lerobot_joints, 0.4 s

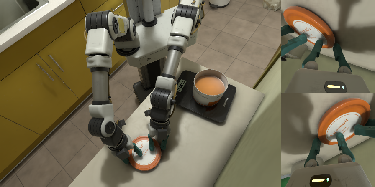R joints 27 42 1 81 27 45 -41, 573 -361 27, 37 19 -91, 1 98 20, 43. L joints -37 62 9 50 -16 31 38, 579 -262 26, 48 -38 -79, 27 92 -28, 28. Torso joints 601. Camera 745 -293 674, -53 8 -84, 38 91 -15
{"right_j1.pos": 27.1, "right_j2.pos": 41.9, "right_j3.pos": 1.1, "right_j4.pos": 80.7, "right_j5.pos": 26.7, "right_j6.pos": 45.1, "right_j7.pos": -40.6, "right_grip.pos": 59, "left_j1.pos": -36.8, "left_j2.pos": 62.2, "left_j3.pos": 9.1, "left_j4.pos": 49.6, "left_j5.pos": -15.9, "left_j6.pos": 31.1, "left_j7.pos": 38.0, "left_grip.pos": 39, "t1.pos": 601.4}

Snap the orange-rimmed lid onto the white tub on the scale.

{"right_j1.pos": 21.3, "right_j2.pos": 28.9, "right_j3.pos": 0.5, "right_j4.pos": 90.3, "right_j5.pos": 24.6, "right_j6.pos": 46.2, "right_j7.pos": -32.6, "right_grip.pos": 58, "left_j1.pos": -29.6, "left_j2.pos": 44.7, "left_j3.pos": 12.6, "left_j4.pos": 70.2, "left_j5.pos": -13.6, "left_j6.pos": 27.9, "left_j7.pos": 33.6, "left_grip.pos": 38, "t1.pos": 601.6}
